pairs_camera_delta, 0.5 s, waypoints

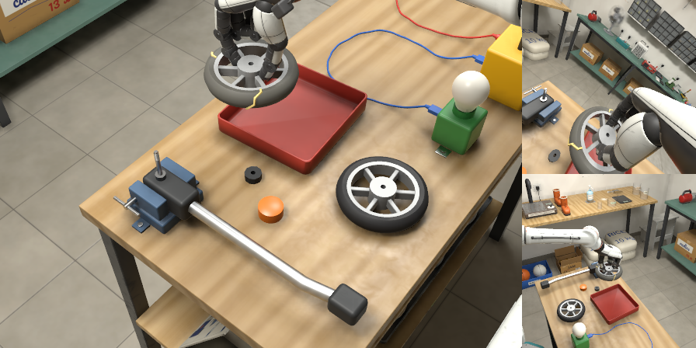R -15 -183 1046, 2 66 76, -82 -42 38, 22, tips 22 38 176, 22 98 178, 9 64 89, -15 61 79, -31 59 72. Camera 878, -1 -65 -76

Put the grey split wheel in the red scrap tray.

position x=+70 y=-7 z=+87 rotation rx=+0.0 ry=-0.3 rz=-0.9 grip=-15 thumb thumb_x=+3 thumb_y=+31 thumb_z=-10 index index_x=+4 index_y=-32 index_z=-10 middle middle_x=+0 middle_y=-1 middle_z=+0 ring ring_x=+0 ring_y=+1 ring_z=+0 little little_x=+1 little_y=+0 little_z=+0
